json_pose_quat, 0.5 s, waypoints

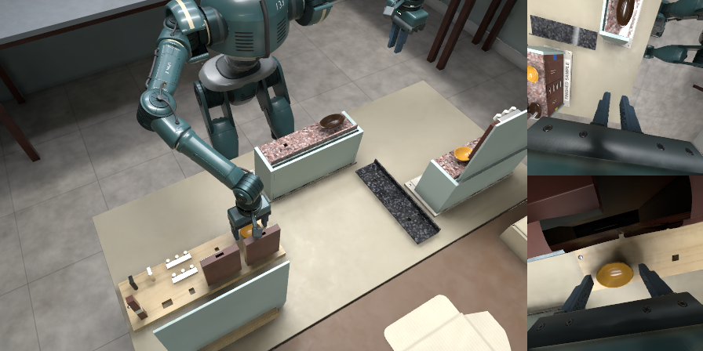R 559 -273 45, 0 0 -100, 0 -100 0, 81. L 397 282 381, 0 0 -100, -100 0 0, 18. Base. Camera 1047 -494 1039, -52 28 -81, 48 88 0
{"right": {"position": [0.559, -0.273, 0.045], "rotation": [0.001, 1.000, 0.000, 0.000], "gripper": 0.081}, "left": {"position": [0.397, 0.282, 0.381], "rotation": [0.001, -0.708, 0.707, 0.001], "gripper": 0.018}, "base": [0.000, 0.000, 0.000]}

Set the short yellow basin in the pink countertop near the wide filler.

{"right": {"position": [0.559, -0.273, 0.041], "rotation": [0.002, 1.000, 0.000, 0.001], "gripper": 0.059}}
